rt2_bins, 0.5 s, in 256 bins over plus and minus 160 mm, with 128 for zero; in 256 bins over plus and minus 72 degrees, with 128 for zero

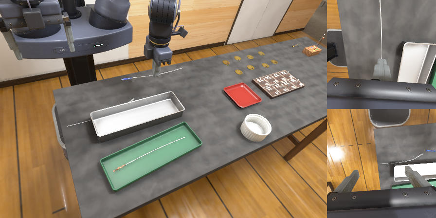R 429 -120 234, 0 0 -100, 0 100 0, 110. L 440 197 89, -1 0 -100, 100 -4 -1, 0. Camera 952 -94 551, -55 38 -74, 45 88 12

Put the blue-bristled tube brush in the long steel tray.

0 128 128 128 128 128 128 0 156 101 131 128 128 127 254
